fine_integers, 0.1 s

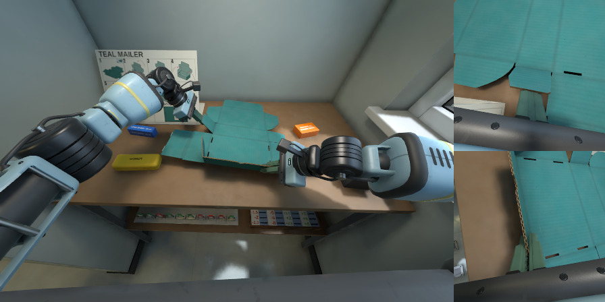R 481 -136 57, 41 52 -75, 91 -17 38, 3. L 719 76 67, 10 -54 -84, -97 15 -21, 0. Base. Head -2 49. Camera 209 -3 456, 66 -3 -75, -4 -100 0
48106,-13562,5728,-20670,-19457,-10715,265,71941,7649,6726,17379,-21594,7293,0,0,0,0,-395,8490

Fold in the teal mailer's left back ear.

48125,-13218,4961,-20829,-20009,-10272,35,71732,5835,6532,17671,-21763,7455,0,-4,6,2,-382,8487
